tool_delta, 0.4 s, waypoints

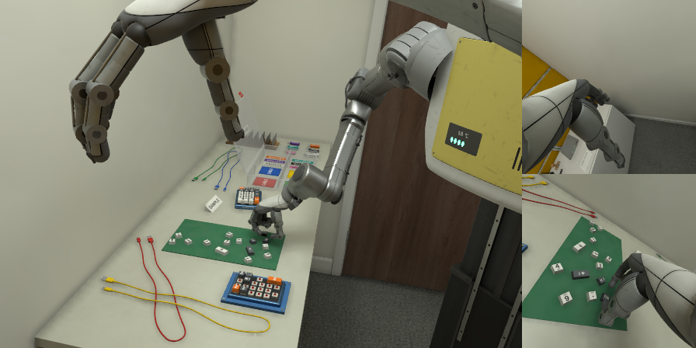R 62 669 1099, 2 100 -1, -89 2 46, 15, tips 16 29 122, 17 73 124, 7 46 79, -11 44 71. L -74 120 362, 0 100 0, 87 0 49, 104, tips 9 10 133, 25 -112 135, 6 -113 135, -11 -113 131. Base. Camera 697, 3 39 92, 100 -7 0

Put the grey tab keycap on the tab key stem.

R498500504500500500501t499500500i500499500m500500501r500500500 L500499501500500500500 B500500500
